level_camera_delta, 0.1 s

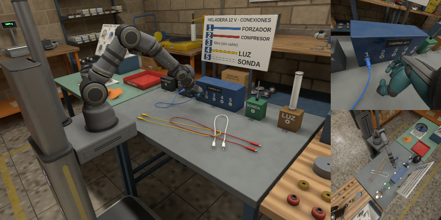R 119 513 1123, -15 88 45, 98 20 -6, 12, tips 14 22 90, 14 56 91, 6 36 62. Base. Camera 573, -4 46 89, 100 9 0

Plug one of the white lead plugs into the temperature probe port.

R494497479504470499501i500500500m500500500 B500500500
